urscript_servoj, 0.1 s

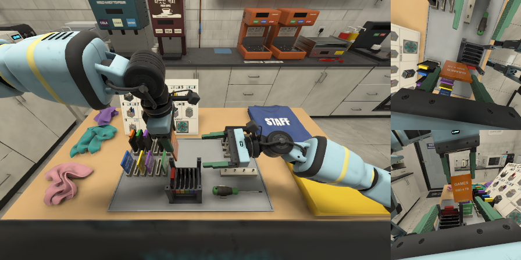R joints 61 52 -67 120 -51 29 -76, 370 -33 231, 2 99 -17, 99 1 17, 88. L joints 121 30 -99 116 -80 79 -6, 391 76 267, 10 -8 -99, -100 -1 -10, 69. Torso joints 501. Base. Head 0 46. Camera 116 0 587, 69 0 -72, 0 -100 0
servoj([1.0630, 0.9088, -1.1675, 2.0923, -0.8921, 0.5090, -1.3329]) # right
rq_move(52) # right
servoj([2.1087, 0.5277, -1.7260, 2.0186, -1.3935, 1.3716, -0.1016]) # left
rq_move(95) # left
set_torso([0.501])
set_base([0.000, 0.000, 0.0000])
set_head([0.0016, 0.8031])

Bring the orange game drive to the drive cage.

servoj([1.0678, 0.9117, -1.1678, 2.0970, -0.8942, 0.5070, -1.3286]) # right
servoj([2.1275, 0.4371, -1.7138, 2.0500, -1.4317, 1.3034, 0.0229]) # left
rq_move(116) # left
set_torso([0.500])
set_base([0.000, 0.000, 0.0001])
set_head([0.0035, 0.8026])
